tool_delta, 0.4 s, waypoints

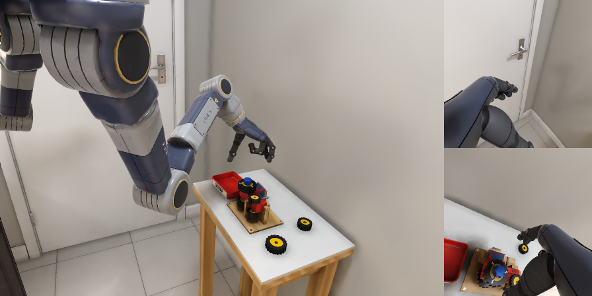R 103 386 769, 0 100 0, 98 0 18, 96, tips 15 -12 123, 23 106 124, 6 106 125, -10 40 66, -21 39 60. L -420 144 992, 64 76 12, 13 5 -99, 96, tips 15 12 123, 21 -106 124, 4 -106 125, -13 -107 122, -28 -104 102. Base. Camera 579, 2 42 91, 100 -5 0

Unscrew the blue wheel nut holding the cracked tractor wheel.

R496500526500500500471t500519501i501479501m500481500r500500500l500500500 L500500500500500500500 B500500500
